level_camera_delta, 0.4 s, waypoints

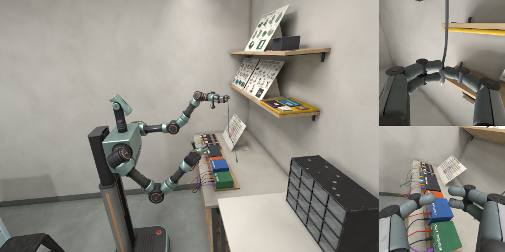R 37 638 1240, 30 17 94, 87 -44 -20, 20, tips 0 -19 130, 12 18 130, -12 18 130. L 231 313 1278, 77 0 -64, 64 0 77, 3, tips 0 12 130, 12 -7 130, -12 -9 131. Base. Camera 1800, -3 35 93, 100 8 0

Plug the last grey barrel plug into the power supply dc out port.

R552532498511513516502t500501500i500500500m500501500 L496501505500499500498t500489493i500507495m500511494 B500500500
